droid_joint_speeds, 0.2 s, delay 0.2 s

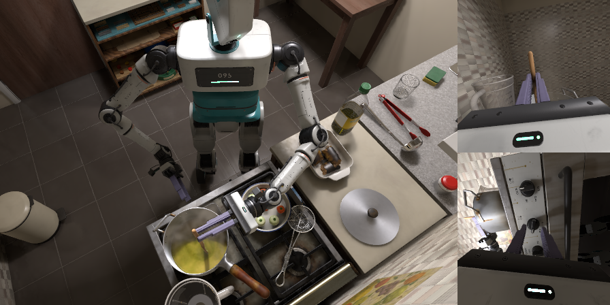R joints 31 52 -105 89 -97 -64 -101, 436 -185 795, 87 49 0, -15 26 -96, 40. L joints 59 19 -61 68 -20 21 -101, 673 -80 1131, 47 -87 16, -88 -48 0, 11. Torso joints 399. Base. Camera 864 13 1978, -48 0 -88, 1 100 -1

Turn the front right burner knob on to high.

[0.00, 0.00, 0.00, -0.01, 0.00, 0.00, 0.01, 0.69, 0.16, -0.37, -0.05, -0.55, -0.02, 0.42, 0.01, 1.00, 0.000, 0.000, 0.000, 0.00]
